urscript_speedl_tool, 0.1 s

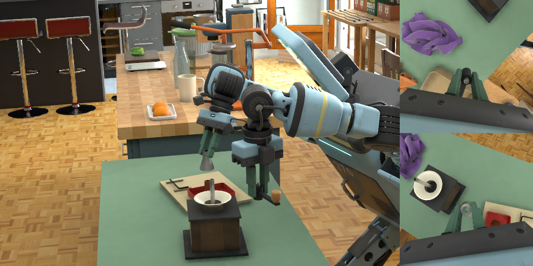R -8 628 1835, -35 87 -34, -71 -1 70, 21. L 109 585 1429, -1 100 0, 86 0 50, 22. Base. Camera 1626, -1 30 96, 100 4 0

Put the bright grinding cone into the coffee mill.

speedl(in_tool([0.196, -0.178, -0.004, 0.11, 0.02, -0.21]), a=5) # right
rq_move(255) # right
speedl(in_tool([0.000, 0.000, 0.000, 0.00, 0.00, 0.00]), a=5) # left
rq_move(255) # left
set_base([0.000, 0.000, 0.00])
